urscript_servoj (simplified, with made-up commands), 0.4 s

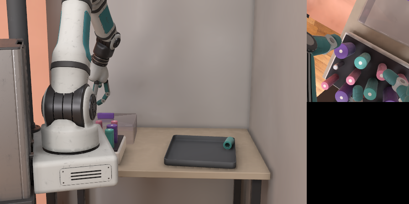R joints -70 18 105 31 51 98, 157 549 207, -31 29 -90, 61 -66 -43, 84, tips 0 -50 146, 113 -37 129, 29 41 147, -30 41 147, -111 -36 131. Torso joints 633. Base. Camera -9 -1116 554, 24 95 -22, 97 -25 0
servoj([-1.2140, 0.3089, 1.8387, 0.5340, 0.8864, 1.7114])
rq_move(119)
set_thumb([0.000, -0.050, 0.146])
set_index([0.113, -0.037, 0.129])
set_middle([0.029, 0.041, 0.147])
set_ring([-0.030, 0.041, 0.147])
set_little([-0.111, -0.036, 0.131])
set_torso([0.633])
set_base([0.000, 0.000, 0.0000])

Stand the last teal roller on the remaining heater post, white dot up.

servoj([-1.1957, 0.2940, 1.8637, 0.5628, 0.8579, 1.7084])
set_middle([0.029, 0.040, 0.147])
set_little([-0.113, -0.037, 0.128])
set_base([0.001, 0.000, -0.0002])
